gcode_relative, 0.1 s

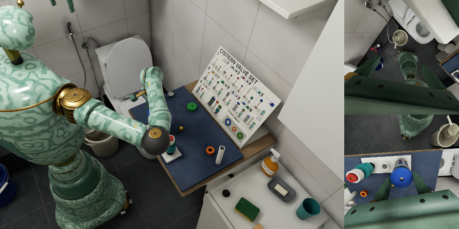R 293 -387 171, 0 0 -100, 34 94 0, 56. L 478 246 392, 0 0 -100, 0 -100 0, 110. Base. Camera -319 -826 1115, 53 30 -79, 50 -87 1

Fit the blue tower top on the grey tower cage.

T1 G91 G1 X0.1 Y0.0 Z-4.9 A0.0 B0.1 C-1.0 S50.0
